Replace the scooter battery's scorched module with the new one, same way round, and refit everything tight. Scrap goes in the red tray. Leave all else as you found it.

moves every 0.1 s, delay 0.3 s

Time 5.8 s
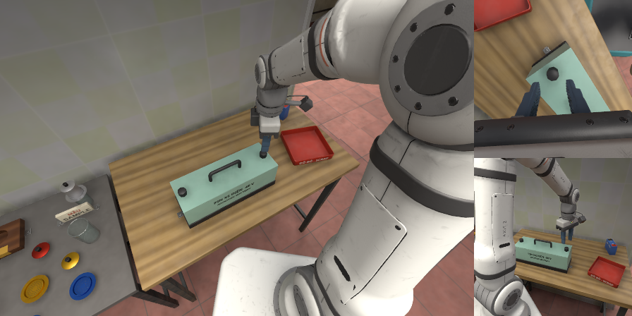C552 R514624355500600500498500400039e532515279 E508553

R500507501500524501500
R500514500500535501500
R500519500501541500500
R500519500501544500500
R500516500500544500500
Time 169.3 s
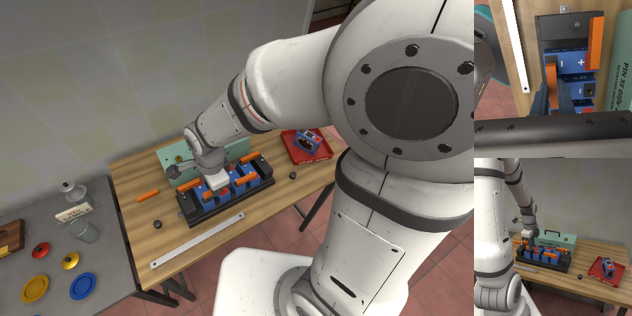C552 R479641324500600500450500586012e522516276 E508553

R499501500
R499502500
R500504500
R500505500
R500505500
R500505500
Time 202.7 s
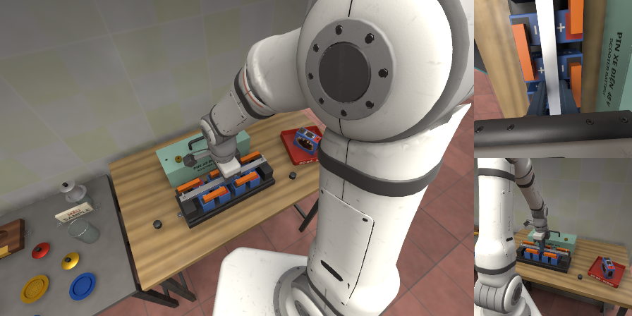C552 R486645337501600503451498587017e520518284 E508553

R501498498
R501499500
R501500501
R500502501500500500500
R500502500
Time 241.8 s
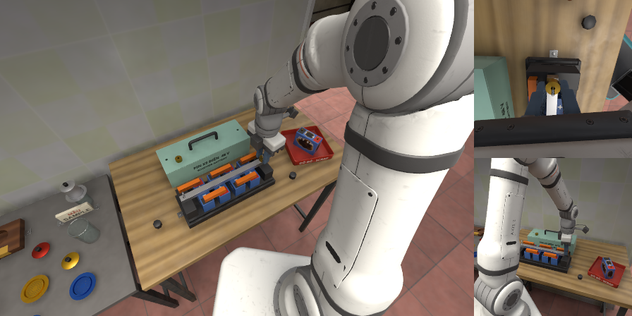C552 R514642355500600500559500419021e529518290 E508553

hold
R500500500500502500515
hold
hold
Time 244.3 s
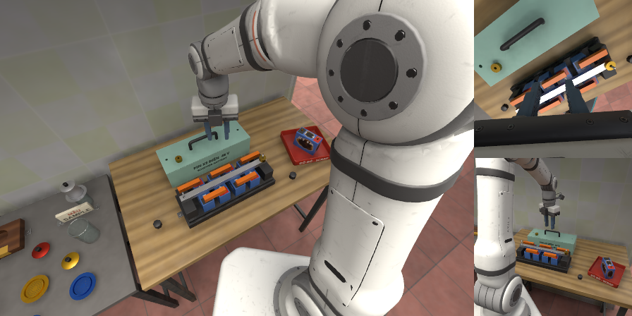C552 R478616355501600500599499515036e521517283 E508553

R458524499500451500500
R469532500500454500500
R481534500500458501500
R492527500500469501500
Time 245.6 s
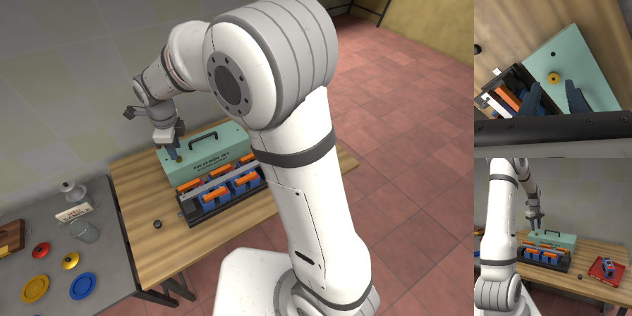C552 R447633355500600500500500600036e501527297 E508553

R500519501
R501516500
R500510500501500501500
R500505500
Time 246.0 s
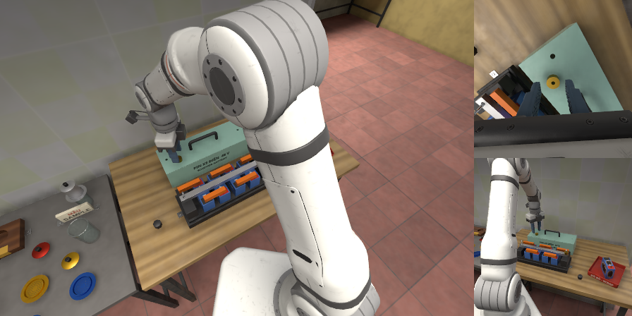C552 R447639355500600500500500600036e500529298 E508553

hold
hold
R500499500500500500464
R500500500
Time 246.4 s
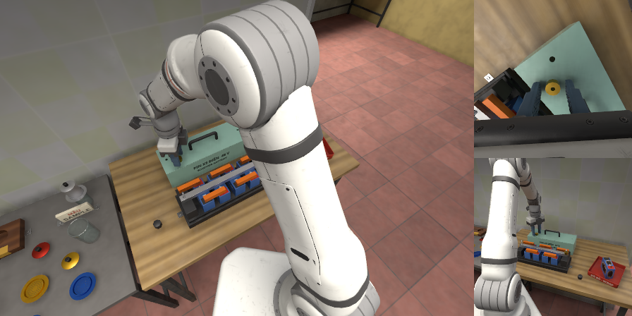C552 R447643355499600500500500600036e499530300 E508553

hold
hold
hold
hold
hold
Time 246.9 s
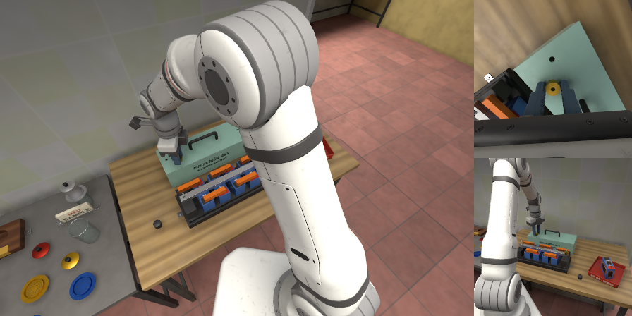C552 R447643355499600500500500600022e499530300 E508553

hold
R500495499
R501489497500498500500
R503485489500487500500
R506484481500475499500
R508483473500463499500
R509484468500454500500
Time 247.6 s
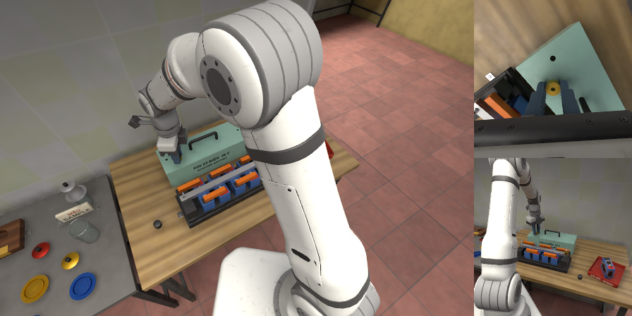C552 R447640354499600500496500600021e500528297 E508553

R509485465500450500500
R509486465500450499500
R509487465499450499500
R510490466499450500500
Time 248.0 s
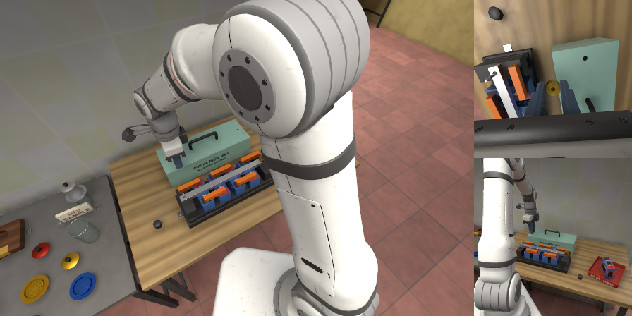C552 R450634344499600501449499586021e505523290 E508553

R509497469500454500500
R508505474500461500500
R504511484500475500500
R502512494499489500500
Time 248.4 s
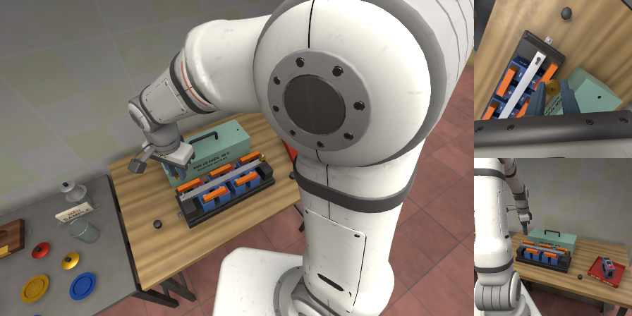C552 R455629329500600500404500529021e513518279 E508553

R500508499
R500502500500499500500
hold
hold
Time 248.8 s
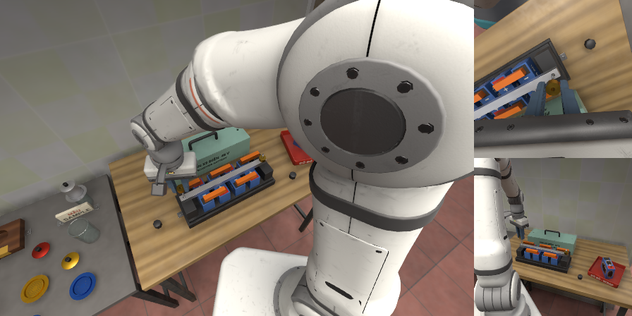C552 R457632321499600500401499489021e514517276 E508553

R500500500
R500502500
R500503500
R500505500
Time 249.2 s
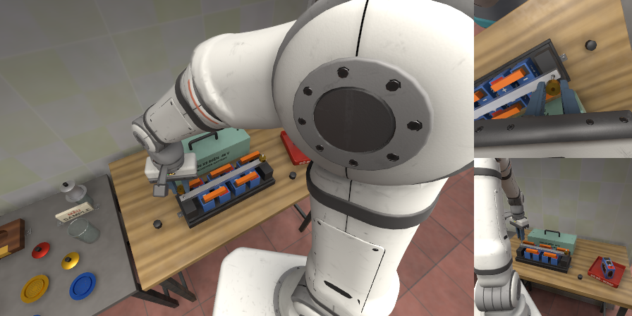C552 R457633321500600500401499488021e514517276 E508553

R500505500
R500505500
R500505500
R500506500
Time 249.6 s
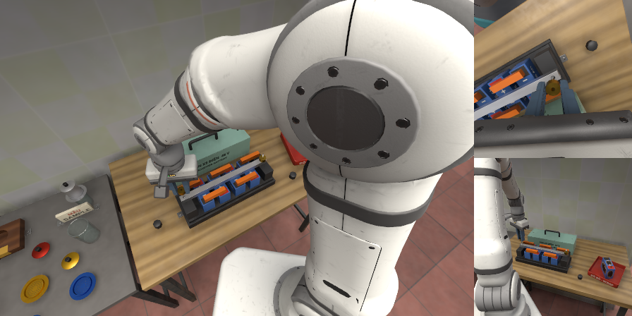C552 R457635321499600500401499488021e513517277 E508553

R500506500
R500505500
R500505500
R500505500
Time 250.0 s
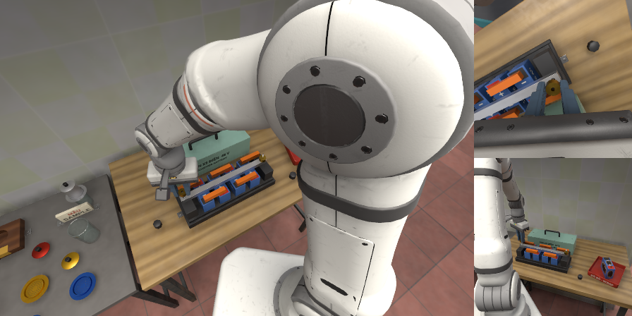C552 R457637321500600500401500488021e512518278 E508553

R500506500
R500506500
R500505500
R500504500
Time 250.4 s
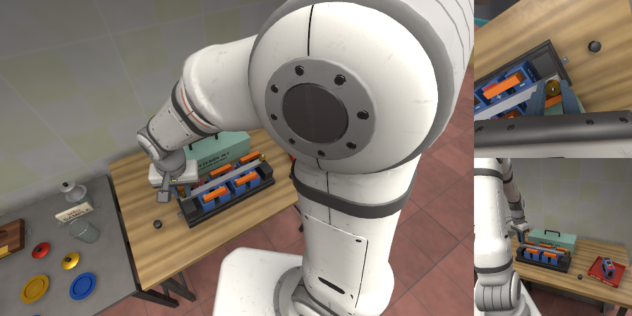C552 R457639321500600500401499488021e511518279 E508553

R500504500
hold
R500500500
hold
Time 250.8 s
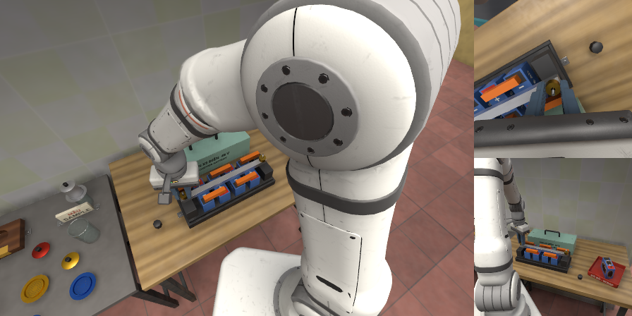C552 R457641321500600500401500489021e510519280 E508553

hold
hold
hold
hold
R500500500500509500500
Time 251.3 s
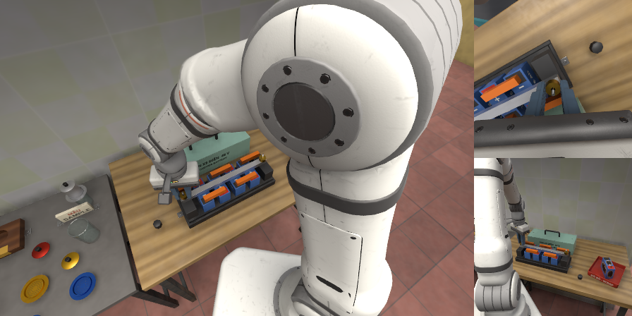C552 R457641321500600500401500488021e510519280 E508553

R500501500500527499500
R500501500501542499500
R500501500500547499500
R500502500500547500500
R500502500500547500500
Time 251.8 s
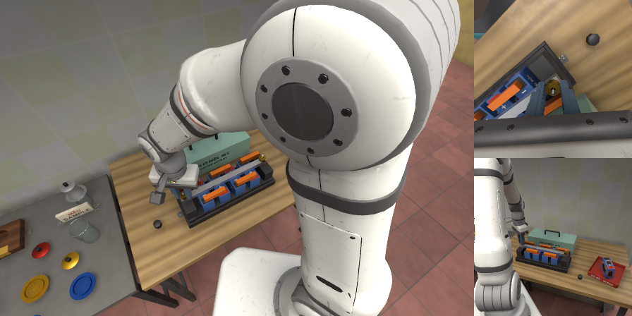C552 R457641321500600500403500524021e510519280 E508553

R500501500500547500500
R500501500500547500500
R500501500500547500500
R500502500500547500500
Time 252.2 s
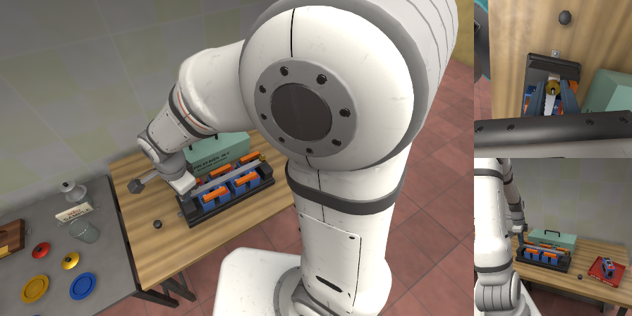C552 R457641321500600500434500575021e510519280 E508553

R500502500500547501500
R500501500500548501500
R500501500500548501500
R500501500500547500500
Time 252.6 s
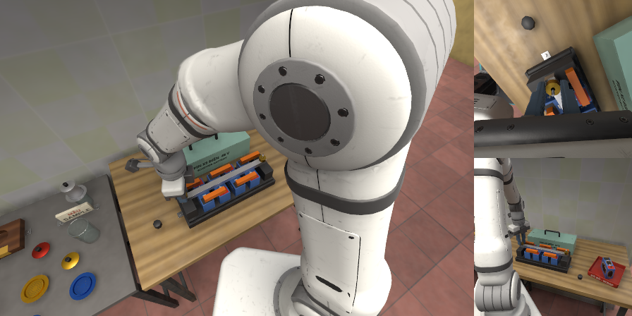C552 R457641321500600500507500600021e509519280 E508553

R500501500499547500500
R500502500499547501500
R500502500500547501500
R500501500500547501500
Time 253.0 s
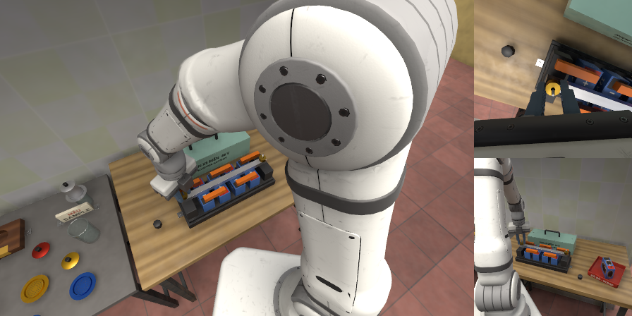C552 R457641321500600500563500578021e510519280 E508553

R500502499500547501500
R500502499500548501500
R499501499500548501500
R499501500500547501500
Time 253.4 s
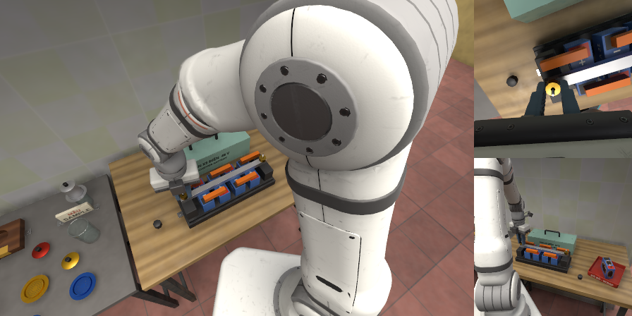C552 R457641321500600500598500518021e510519280 E508553

R499502500500547501500
R499502500500547501500
R499501500500547501500
R499501500500547501500
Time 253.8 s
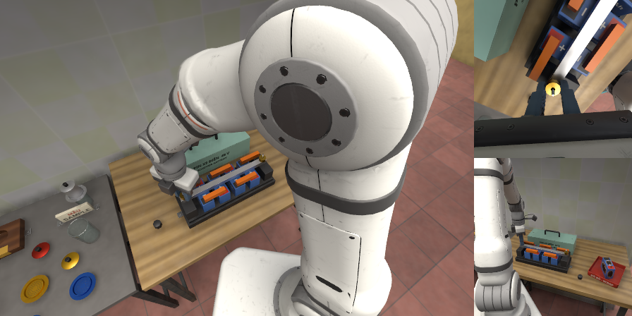C552 R457641321500600500587500450021e509519280 E508553

R499501500501547501500
R499501500501547501500
R499502500501547501500
R499501500501548501500
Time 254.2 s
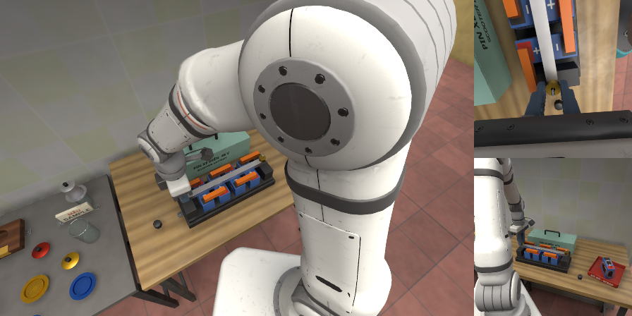C552 R457641321501600500534500406021e509519280 E508553

R499501500501537501500
R499501500501518501500
hold
hold
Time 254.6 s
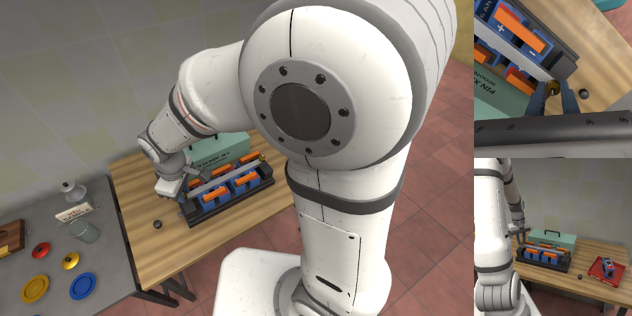C552 R457641321500600500467500406021e509519280 E508553

R500500500500500500500
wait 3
R499500500500499500510
R499501500500495500508
R499501500500476500500
R500501500500456500500
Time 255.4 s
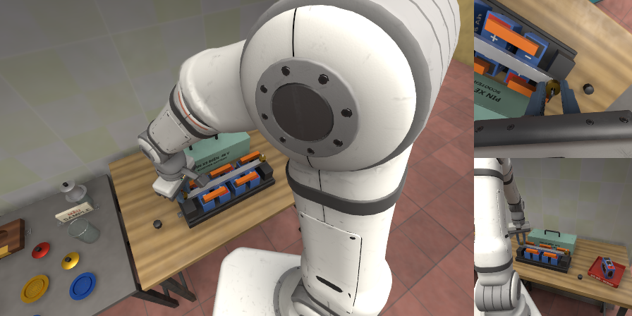C552 R457641321500600500458500409021e510519280 E508553

R500500500500447500500
R500499500500445500500
R500499500500444500500
R501500500500444500500
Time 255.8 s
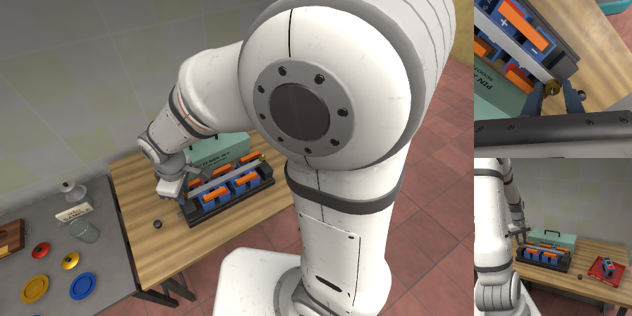C552 R457642321500600500491500400029e509519280 E508553

R500500500500445500500
R500499500500445500500
R500499500500445500500
R500500500500444499500
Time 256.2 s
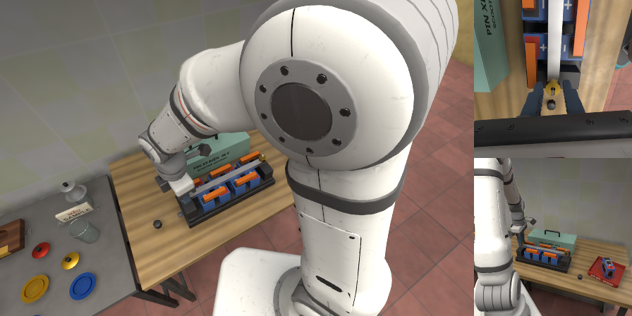C552 R457642321500600500567500426029e510519280 E508553

R500500500500444499500
R500500500500445500500
R500499500500445500500
R500500500500444500500
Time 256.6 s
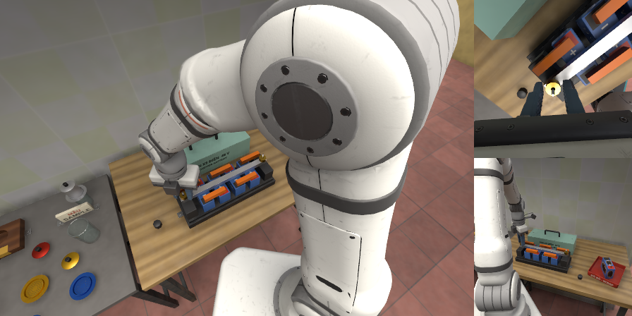C552 R457641321500600500600500499029e510519280 E508553

R500500500500444500500
R501500500500445500500
R500499500501445500500
R500499500501445500500
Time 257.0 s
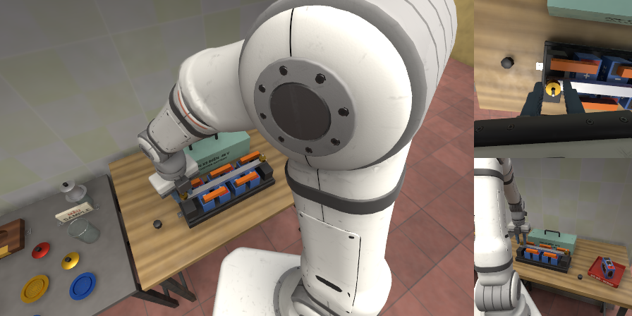C552 R457641321500600499560501580029e510519280 E508553

R500500500500444499500
R500500500500444499500
R500500500500445500500
R500499500500445500500
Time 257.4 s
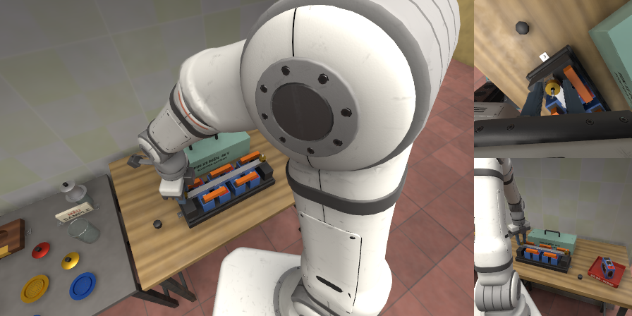C552 R457641321500600500493500600029e510519280 E508553

R500499500500445500500
R500500500500444500500
R500500500501444500500
R500500500501445500500
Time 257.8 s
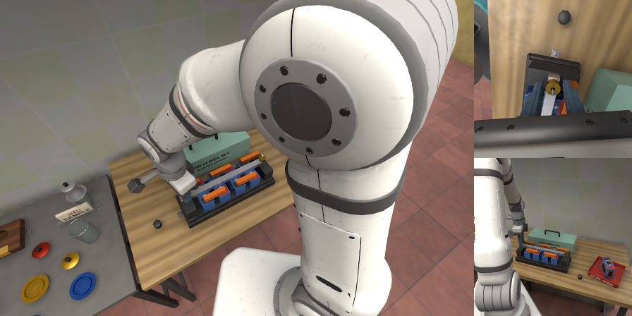C552 R457641321500600500416500554029e510519280 E508553

R500499500500445500500
R500499500500448500471
R500500500500467500500
R500500500500491500500
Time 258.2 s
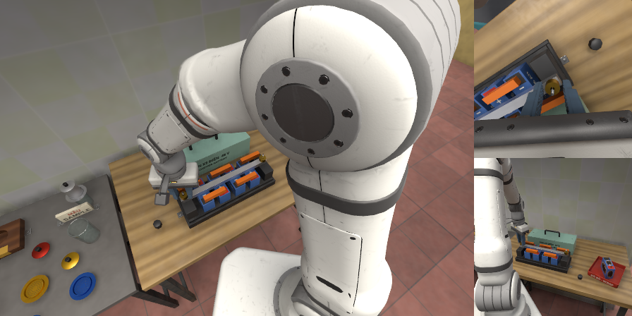C552 R457641321500600501403500474029e510519280 E508553

R500500500500521500500
R500500500500544500500
R500500500500554500500
R500500500500556500500
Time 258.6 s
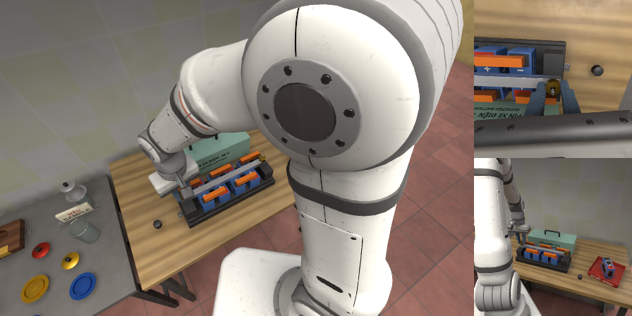C552 R457641321500600500418500443021e510519280 E508553

R500500500500555500500
R500500500500555501500
R500500500500556501500
R499500500500556501500
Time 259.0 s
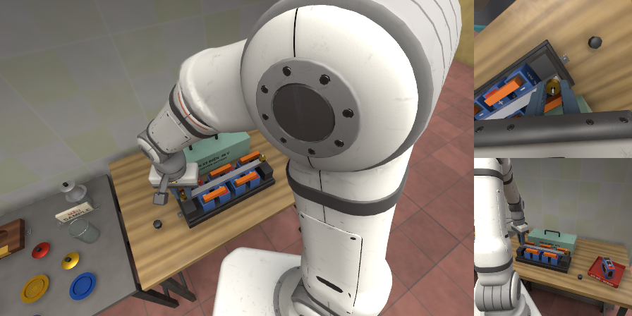C552 R457641321500600500400500508021e510519280 E508553

R499500500500555501500
R499500500500555501500
R499500500500556501500
R499500500500556501500
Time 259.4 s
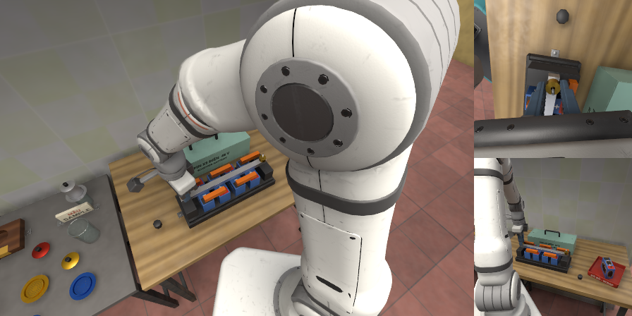C552 R457641321501600500447500585021e510519280 E508553

R499500500500556501500
R499500500500556501500
R499500500500555501500
R499500500500555501500
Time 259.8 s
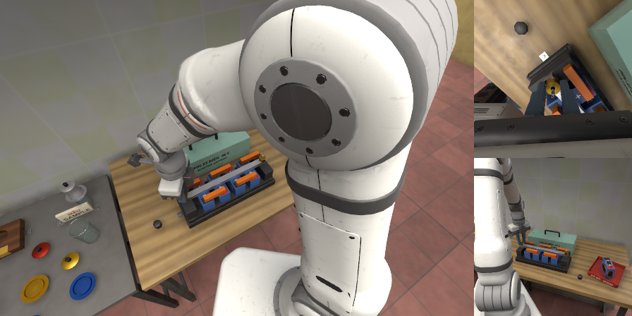C552 R457641321501600500517500599021e510519280 E508553

R499500500500556501500
R499500500500556501500
R499500500500555501500
R499500500500555501500
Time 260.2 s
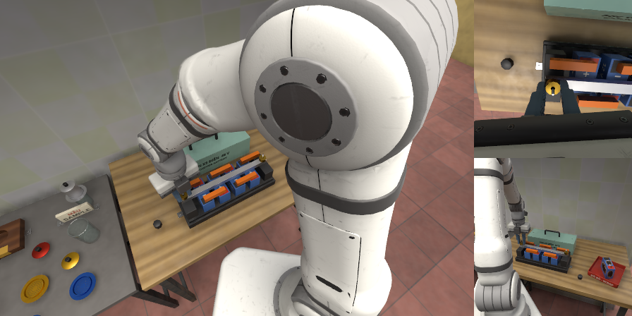C552 R457641321500600499589500546021e510519280 E508553

R500500500500556501500
R500500500501556501500
R500500500501555501500
R500500500500555501500
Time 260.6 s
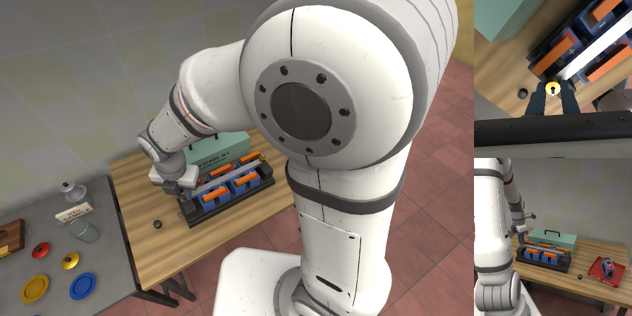C552 R457641321500600499597500475021e510519280 E508553

R500500500500556501500
R500500500500556500500
R500500500500556500500
R500500500500552500500
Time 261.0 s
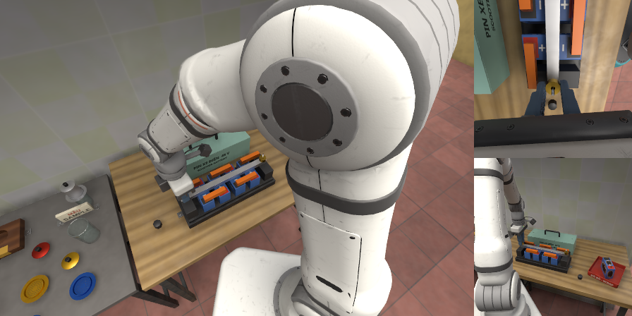C552 R457641321500600500548500412021e510519280 E508553

R500500500500532500500
R500500500500512500500
hold
hold
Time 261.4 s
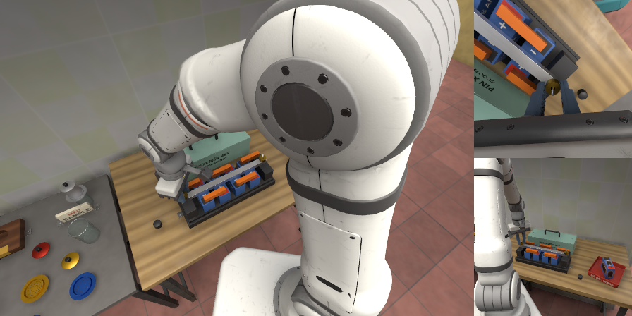C552 R457641321500600500469500405021e510519280 E508553

R500500500500499500510
R500500500500495500508
R500500500500476500500
R500500500500456500500
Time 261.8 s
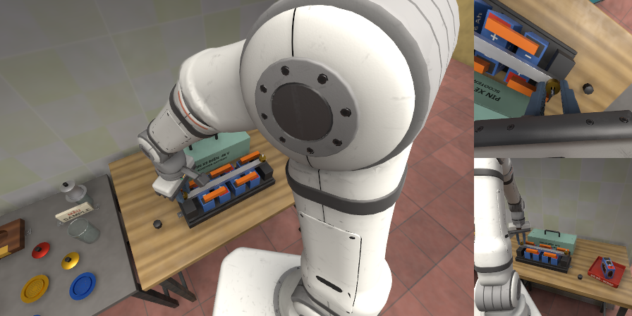C552 R457641321500600500459500409021e510519280 E508553

R500500500500447500500
R500500500500445500500
R500500500500444500500
R500500500500444500500
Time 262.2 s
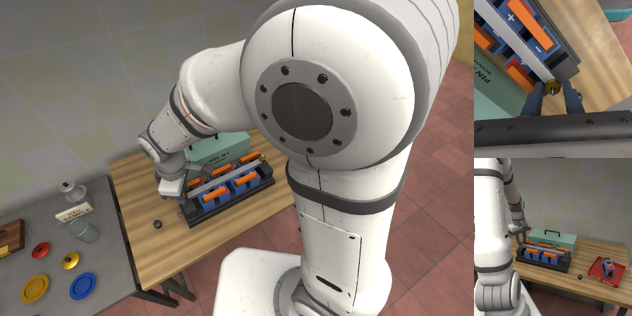C552 R457641321500600500502500400029e510519280 E508553

R500500500500445500500
R500500500500445500500
R500499500500445500500
R500499500501445500500
